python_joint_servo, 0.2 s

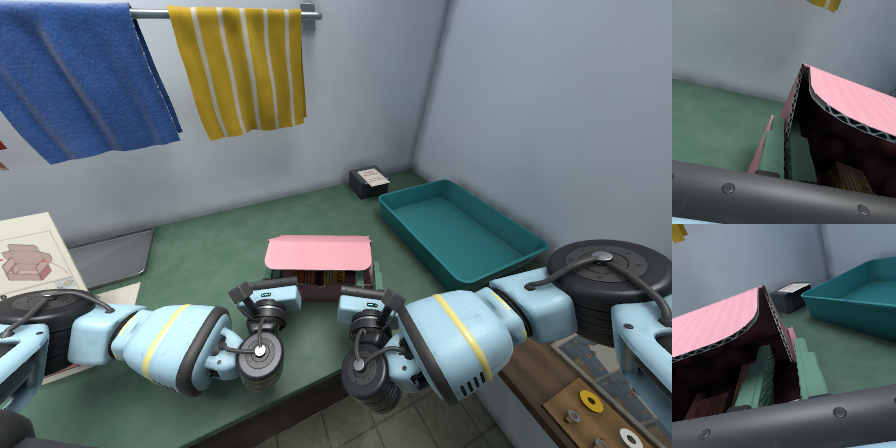R joints 112 11 -122 117 -10 -108 123, 520 -22 891, 100 3 -7, 3 -100 -10, 22. L joints 88 40 -101 125 -37 -103 106, 524 184 890, 98 20 2, 20 -97 11, 3. Torso joints 374. Base. Head 7 41. Camera 210 10 1284, 75 9 -66, 12 -99 0
right.servo_j([1.953, 0.194, -2.121, 2.045, -0.179, -1.878, 2.151])
right.gripper.move(0.022)
left.servo_j([1.532, 0.693, -1.756, 2.177, -0.654, -1.789, 1.846])
left.gripper.move(0.003)
torso.move(0.374)
base.move(0.000, 0.000, 0.000)
head.move(0.120, 0.720)

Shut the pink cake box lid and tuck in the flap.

right.servo_j([2.037, 0.309, -2.135, 2.203, -0.087, -1.803, 2.024])
left.servo_j([1.530, 0.690, -1.754, 2.175, -0.652, -1.792, 1.846])
left.gripper.move(0.005)
head.move(0.119, 0.720)
